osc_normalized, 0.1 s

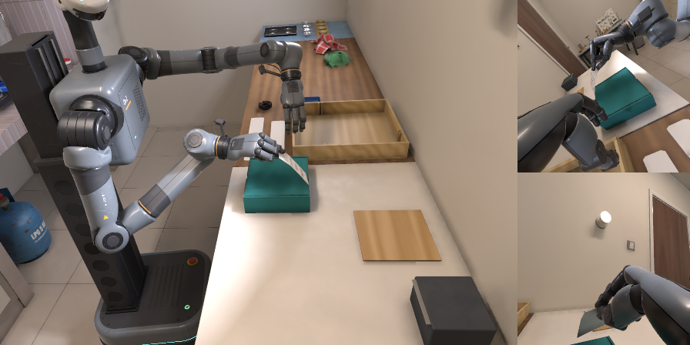R 537 -182 163, 82 10 -56, 50 -59 63, 0, tips 15 39 122, 24 48 124, 6 45 63, -14 43 56. L 589 34 132, -2 -1 -100, -4 100 -1, 55, tips 17 -11 124, 27 -82 125, 6 -83 124, -16 -83 121. Base. Camera 478 -1053 712, 0 82 -57, 100 -5 -8

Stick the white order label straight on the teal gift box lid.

[-0.029, 0.060, 0.000, -0.003, -0.014, -0.001, 0.99, 0.000, 0.000, 0.000, 0.000, 0.000, 0.000, 0.000, 0.000, 0.000, 0.000, 0.000, 0.000, 0.000, 0.000, 0.000, 0.000, 0.000, 0.000, -0.14, 0.000, 0.000, 0.000, 0.000, 0.000, 0.000, 0.000, 0.000, 0.000, 0.000, 0.000, 0.000, 0.000, 0.000, 0.000]
